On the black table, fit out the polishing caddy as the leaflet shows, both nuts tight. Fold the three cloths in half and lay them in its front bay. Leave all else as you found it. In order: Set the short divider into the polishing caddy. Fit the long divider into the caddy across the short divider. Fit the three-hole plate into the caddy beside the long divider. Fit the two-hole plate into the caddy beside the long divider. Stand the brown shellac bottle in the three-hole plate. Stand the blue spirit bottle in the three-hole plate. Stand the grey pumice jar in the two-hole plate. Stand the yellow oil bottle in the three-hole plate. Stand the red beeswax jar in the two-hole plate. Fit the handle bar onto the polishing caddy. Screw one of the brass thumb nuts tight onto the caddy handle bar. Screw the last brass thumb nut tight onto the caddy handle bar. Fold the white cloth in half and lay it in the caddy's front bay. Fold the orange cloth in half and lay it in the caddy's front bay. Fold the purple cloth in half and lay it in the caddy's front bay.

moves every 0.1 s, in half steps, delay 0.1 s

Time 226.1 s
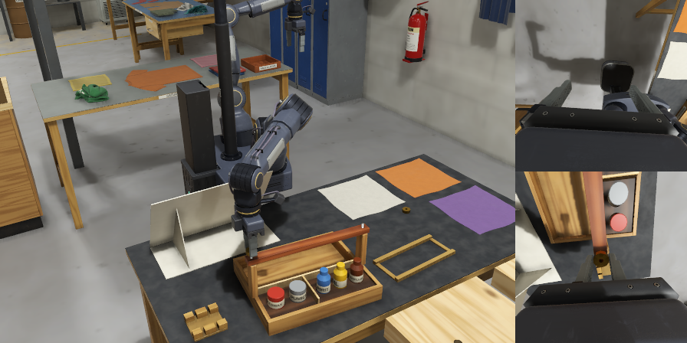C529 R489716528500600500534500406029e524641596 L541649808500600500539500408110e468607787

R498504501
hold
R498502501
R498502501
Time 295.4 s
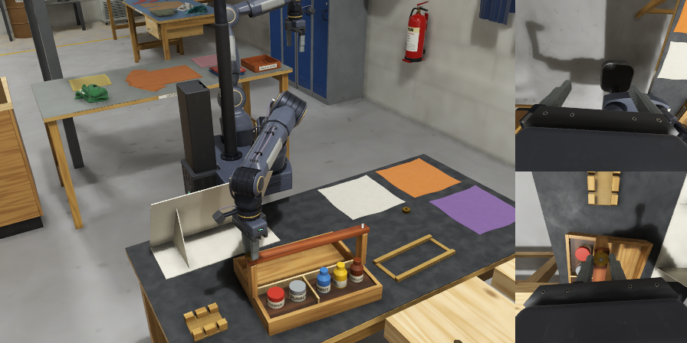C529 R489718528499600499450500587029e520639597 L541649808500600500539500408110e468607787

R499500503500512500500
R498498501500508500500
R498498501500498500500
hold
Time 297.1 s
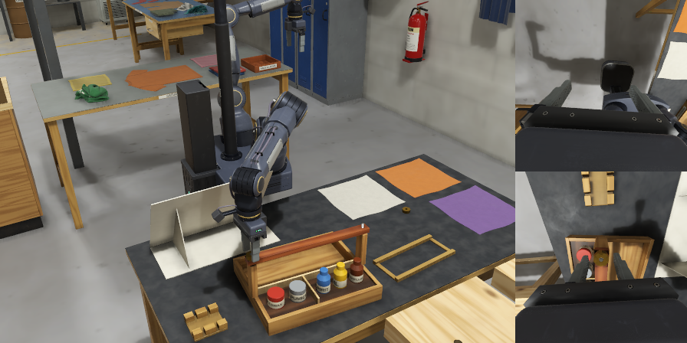C529 R489718528499600500455500589046e520639597 L541649808500600500539500408110e468607787

R499498503500428500500
R498498501500456500500
hold
R499500503
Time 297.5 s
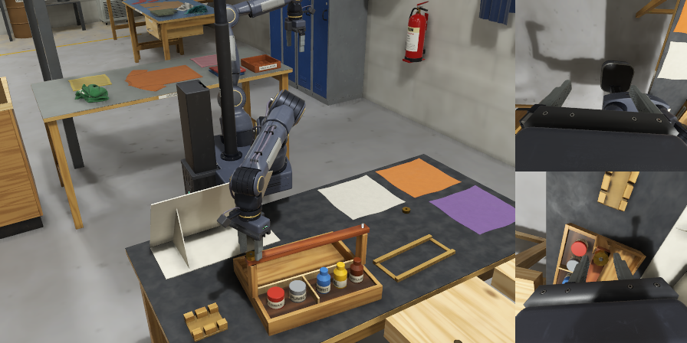C529 R489718528499600499425500566046e519638597 L541649808500600500539500408110e468607787

hold
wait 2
R498498501500500500492
hold
hold
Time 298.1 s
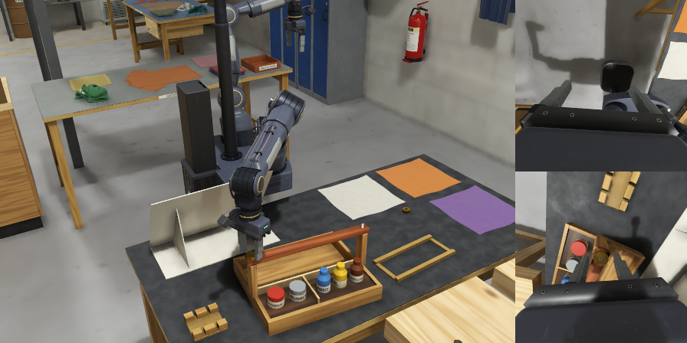C529 R489718528499600499425500566046e519638597 L541649808500600500539500408110e468607787

R499498503500500500492
R499498503500500500492
R498498501500500500492
R498498501500500500492
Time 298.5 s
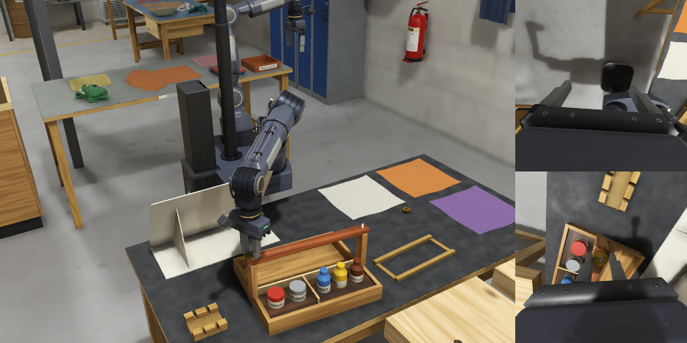C529 R489718528499600499425500566030e519638597 L541649808500600500539500408110e468607787

hold
hold
R498498501500500500492
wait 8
R498498501498504501500
R498498501498512501500
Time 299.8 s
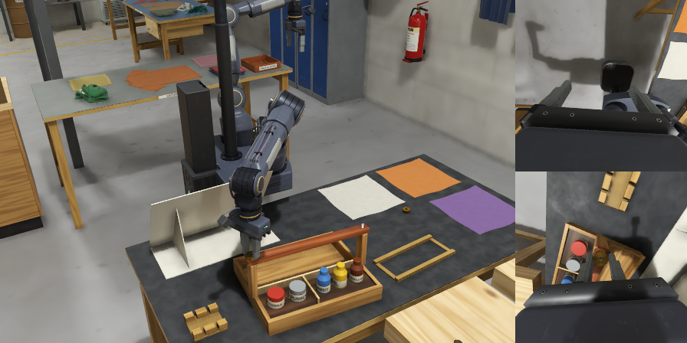C529 R489718528499600500425500566028e519638597 L541649808500600500539500408110e468607787

R498498501500520500500
R499498503500522500500
R499498503500522500500
R499498503500522500500
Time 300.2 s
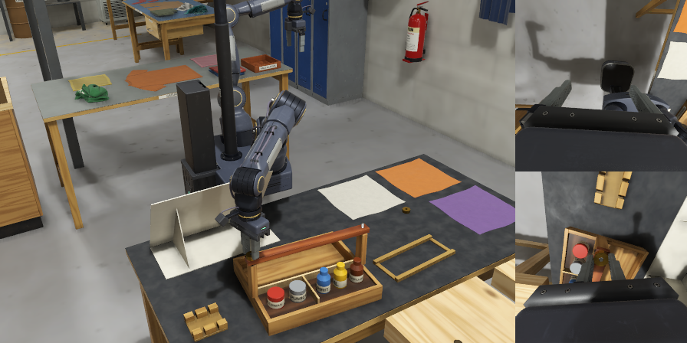C529 R489718528499600499434500575027e520638597 L541649808500600500539500408110e468607787

R499498503500524500500
R498498501500524500500
R498498501499520498500
R498498501499516498500
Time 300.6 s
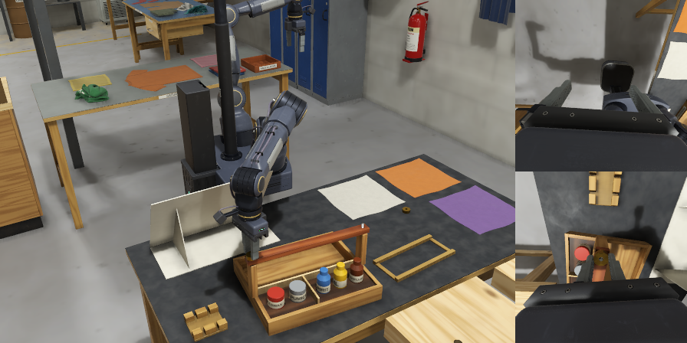C529 R489718528499600499447500585027e520638597 L541649808500600500539500408110e468607787

R498498501500498500500
hold
hold
hold
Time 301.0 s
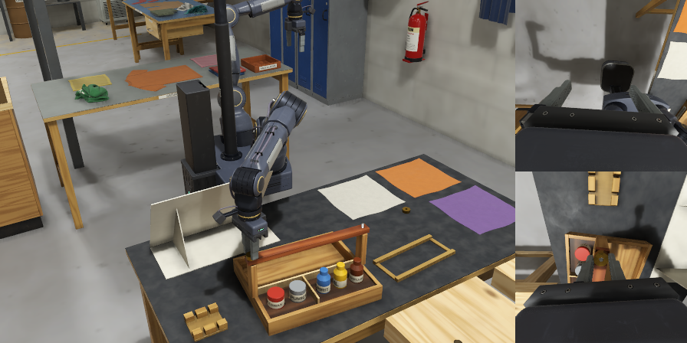C529 R489718528499600499446500584027e520638597 L541649808500600500539500408110e468607787

hold
R499498503500500500519
hold
hold
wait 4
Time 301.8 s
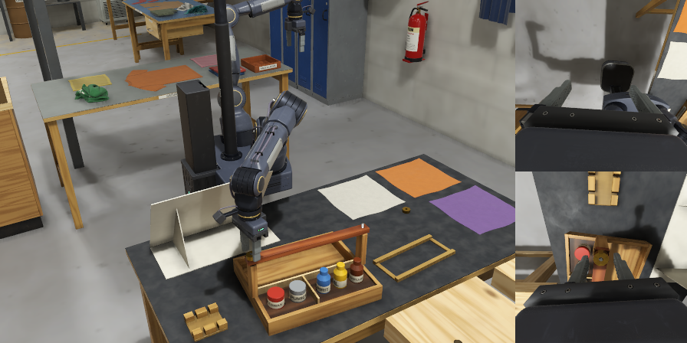C529 R489718528499600500446500584046e520638597 L541649808500600500539500408110e468607787

hold
R500500500500488500494
R501502502501476497500
R499504503501472497500
R497504502500472500500
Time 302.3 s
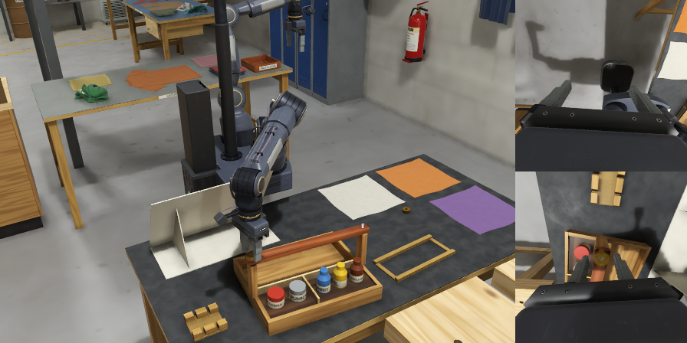C529 R489719528500600500439500579046e520638597 L541649808500600500539500408110e468607787

R498504501500472500500
R499502503500474500500
R499500503500482500500
hold
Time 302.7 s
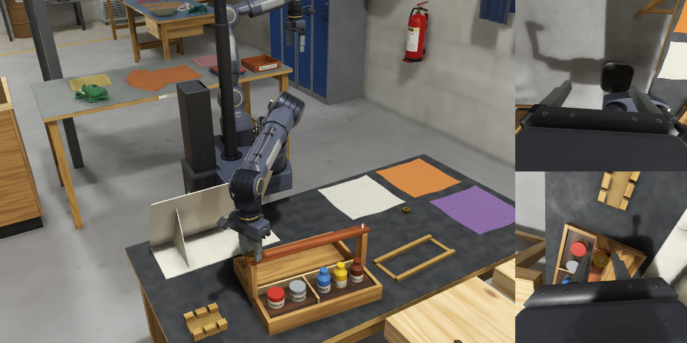C529 R489720528500600500423500564040e519638597 L541649808500600500539500408110e468607787

hold
R500498500500502500460
hold
R498498501500500500500
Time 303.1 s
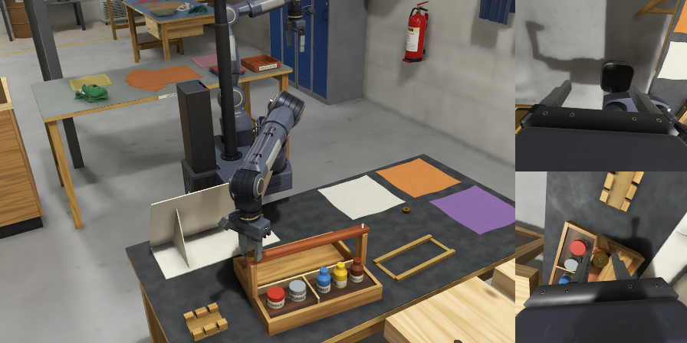C529 R489720528500600500422500563040e519638597 L541649808500600500539500408110e468607787

hold
hold
hold
hold
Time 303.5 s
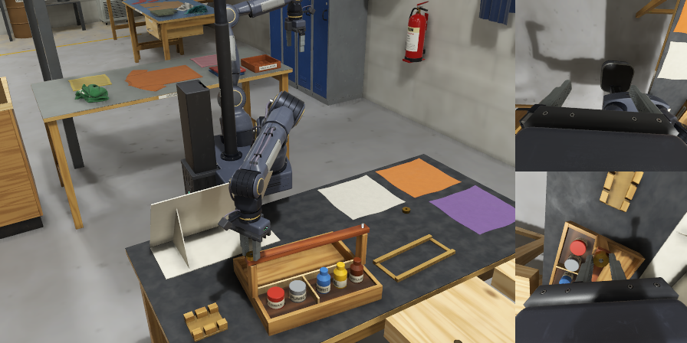C529 R489720528500600500422500563029e519638597 L541649808500600500539500408110e468607787

hold
R499500503500502500500
R499500503500504500500
R499500503500506500500
R499500503500506500500
R498500501500506500500
R498500501500506500500
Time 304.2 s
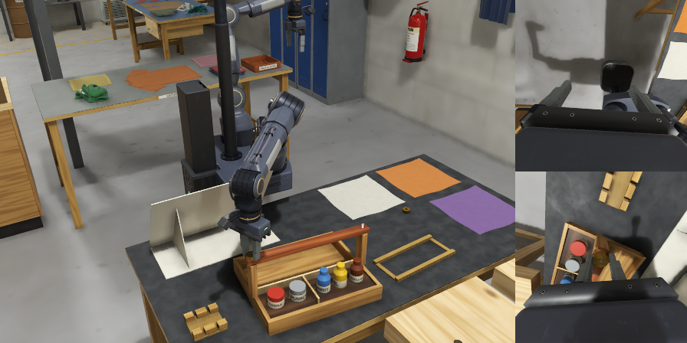C529 R489720528500600500424500565029e519638597 L541649808500600500539500408110e468607787

R498498501500506500500
R499498503500506500500
R499498503500506500500
R499498503500506500500
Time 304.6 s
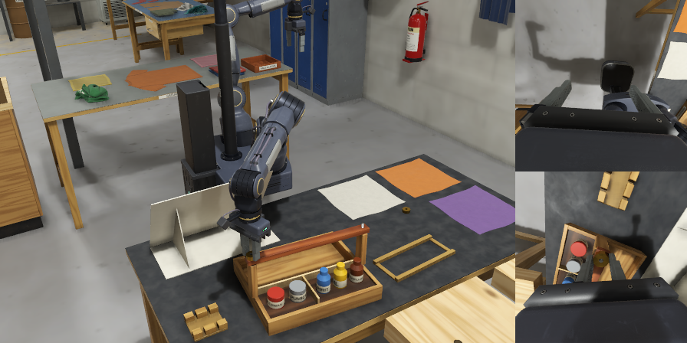C529 R489720528500600500427500568029e519638597 L541649808500600500539500408110e468607787

R498498501500506500500
hold
R498498501500504500500
R498498501500506500500
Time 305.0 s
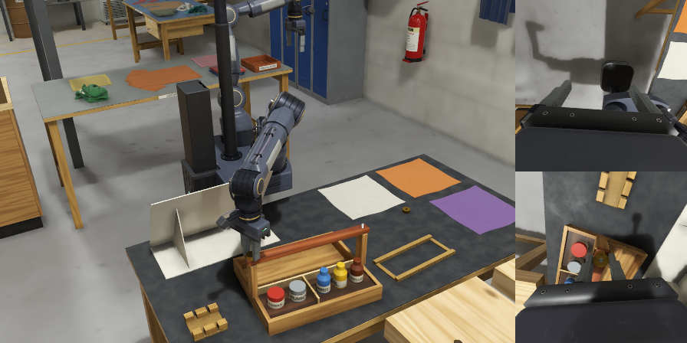C529 R489720528500600500429500570028e519639597 L541649808500600500539500408110e468607787

R498498501500506500500
R499498503500506500500
hold
R499498503500504500500
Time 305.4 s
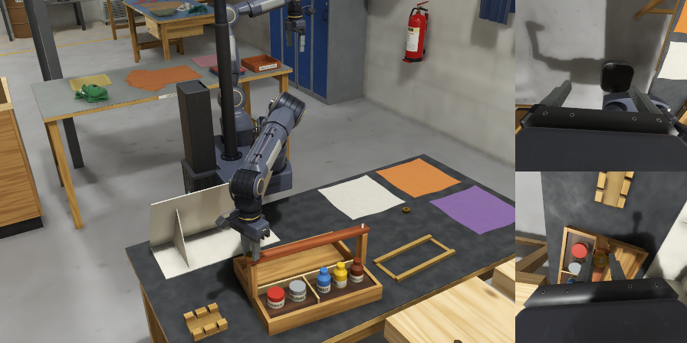C529 R489720528500600500432500573028e519639596 L541649808500600500539500408110e468607787

R498498501500504500500
R498498501500506500500
R498498501500506500500
R499500503500504500500
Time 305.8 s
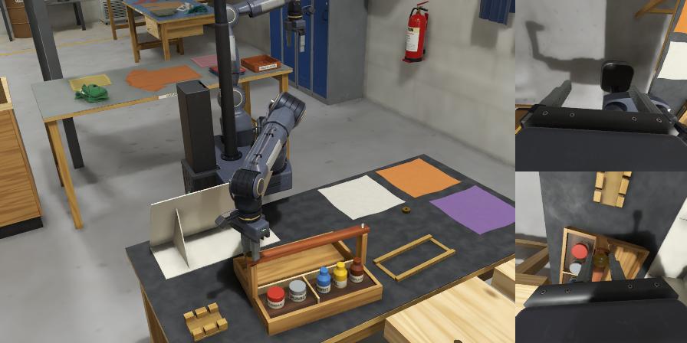C529 R489720528500600500434500575028e519639596 L541649808500600500539500408110e468607787

R499500503500504500500
R499498503500504500500
R499498503500504500500
R498498501500504500500
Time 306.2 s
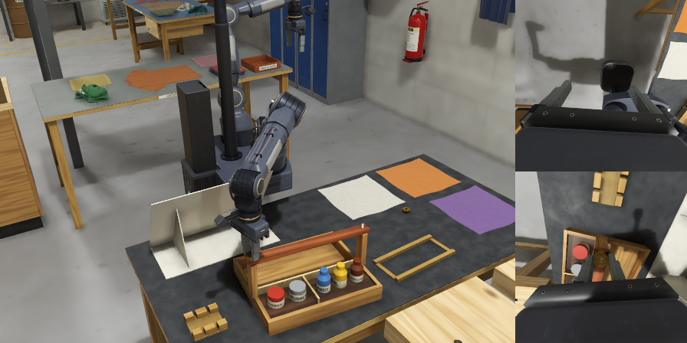C529 R489720528500600500437500578028e519639596 L541649808500600500539500408110e468607787

R498498501500504500500
R498498501500504500500
R498498501500504500500
R499498503500506500500
